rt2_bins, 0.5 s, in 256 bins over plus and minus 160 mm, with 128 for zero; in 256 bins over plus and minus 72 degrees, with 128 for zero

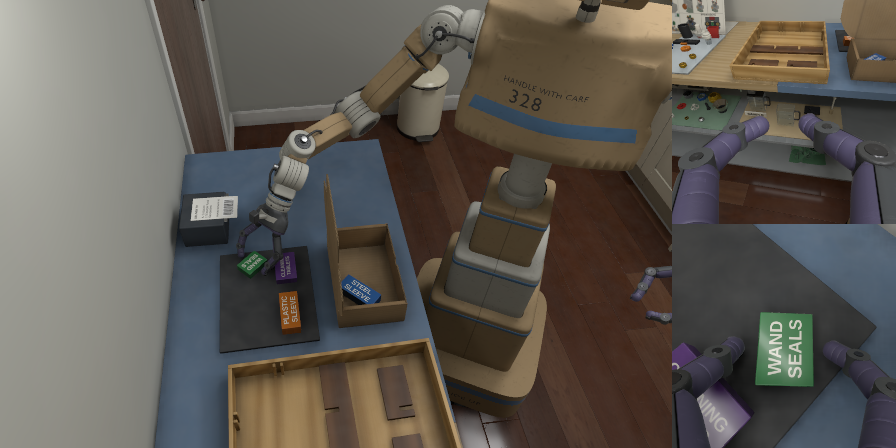R 512 -564 28, 61 -19 -77, -30 -96 0, 65, tips 0 -41 146, 0 40 147. L 455 243 226, 59 -71 -38, -77 -64 0, 24, tips 0 20 146, 0 -20 146. Base. Camera 1154 -81 1041, -61 -25 -75, -38 92 0

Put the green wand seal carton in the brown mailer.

0 128 127 126 128 128 128 143 128 132 128 128 123 128 128 128 128 128 128 128 206 128 128 128 128 128 128 128 128 128
